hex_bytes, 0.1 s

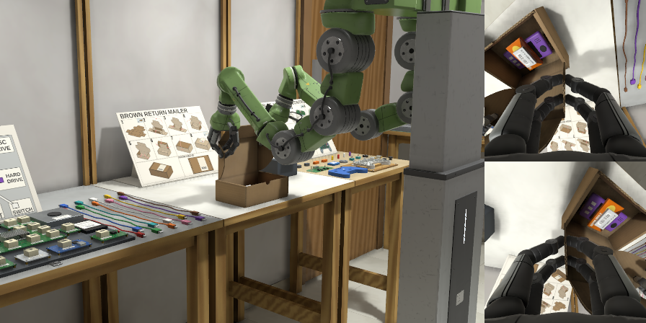R 88 328 2109, -36 93 9, -23 1 -97, 0, tips 19 -5 145, 18 7 145, -18 7 146, -18 -5 146. L -66 326 1940, -12 93 35, -95 -1 -32, 0, tips 18 4 146, 18 -8 145, -18 -7 146, -18 5 145. Base. Camera 500, 0 18 98, 100 0 0

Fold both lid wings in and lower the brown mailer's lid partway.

81182580285E7D18C3FFF80080080080080080080080080080080080080E7DF7FE7A67DA73BFFA800800800800800800800800800800800800800800800
